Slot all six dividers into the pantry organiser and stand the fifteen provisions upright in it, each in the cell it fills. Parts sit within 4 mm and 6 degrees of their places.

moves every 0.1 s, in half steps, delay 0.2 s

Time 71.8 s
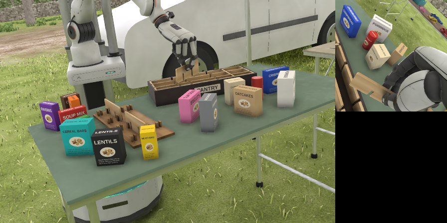C520 R511585605502600499579497439000t521555676i534576678m509578677r486560579l469560572e414467680

R526502533500476497500
R529502539501474499500
R533500540501470499500
R538500546502466496500
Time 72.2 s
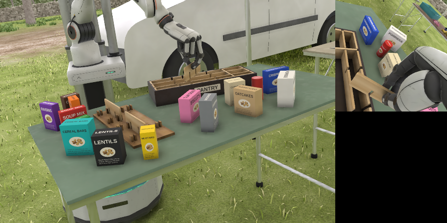C520 R517585612503600499589497454000t521555676i534576678m509578677r486560579l469560572e416468679

R542502553502462496500
R548504559499456496500
R555504566499452496500
R553510568502452496500
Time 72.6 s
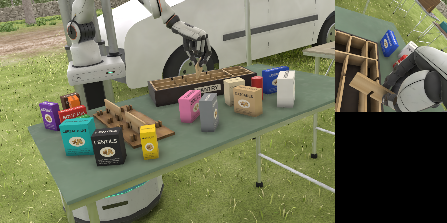C520 R527586623505600500598495481000t521555676i534576678m509578677r486560579l469560572e421471678

R548514562502454496500
R534516542502468496500
R518514525502484496500
R504508510t503518494i497488496r499501500
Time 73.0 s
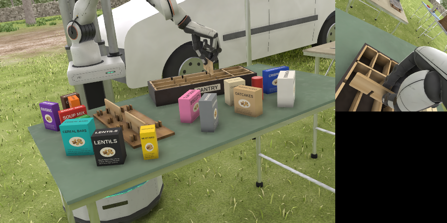C520 R538589636506600501599494515000t521555676i534576678m509578677r486560579l469560572e428476676

R500502503501498499500
hold
hold
R497498500
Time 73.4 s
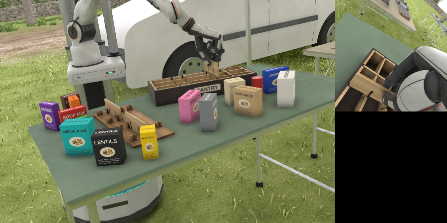C520 R540591638507600501598492520001t521555677i534576679m509578677r485561579l469560572e430477676

R497498500501502499500
R497500500503504500500
R499502501501506501500
R500506500501504501500
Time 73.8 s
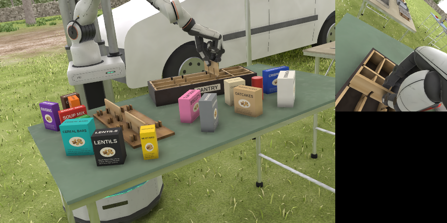C520 R540591638508600502598492519001t521555677i534576679m509578677r485561579l469560572e430477675

R500508500501504501500
R499510499
R499510501
R497510503
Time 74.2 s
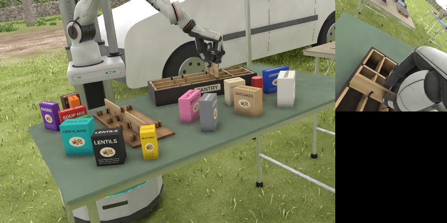C520 R540593638506600503599493516001t521555677i534576679m509578677r485561579l469560572e431478675

R497506503
hold
R497498500
hold
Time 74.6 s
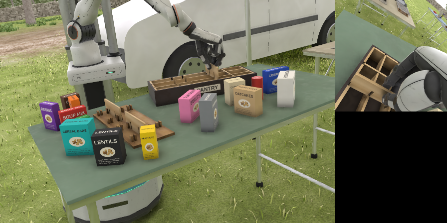C520 R540595638507600503599493516001t521555677i534576679m509578677r485561579l469560572e431479675

hold
R499502501
R499510501
R499526501503500500500
R497538500
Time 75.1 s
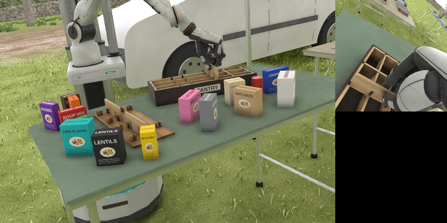C520 R540597638506600503599493516001t521555677i534576679m509578677r485561579l469560572e432479674

R497546500
R499544501
R499530501
R499514501t503514496i498491496m500495498
